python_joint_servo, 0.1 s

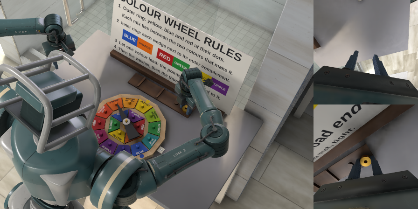R joints 92 30 -104 78 -86 78 -113, 540 -163 24, 0 0 -100, -34 -94 0, 29. L joints 126 71 -122 120 -78 87 106, 374 313 131, 0 -1 -100, -87 50 0, 44. Torso joints 356. Base. Camera -296 -528 1401, 47 28 -83, 56 -83 4
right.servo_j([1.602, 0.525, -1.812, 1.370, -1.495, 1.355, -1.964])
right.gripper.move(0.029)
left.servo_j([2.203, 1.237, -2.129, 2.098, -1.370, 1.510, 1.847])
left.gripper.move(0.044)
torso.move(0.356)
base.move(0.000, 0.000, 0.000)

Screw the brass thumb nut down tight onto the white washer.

right.servo_j([1.644, 0.540, -1.794, 1.474, -1.486, 1.392, -1.991])
right.gripper.move(0.019)
left.servo_j([2.203, 1.237, -2.129, 2.098, -1.370, 1.510, 1.846])
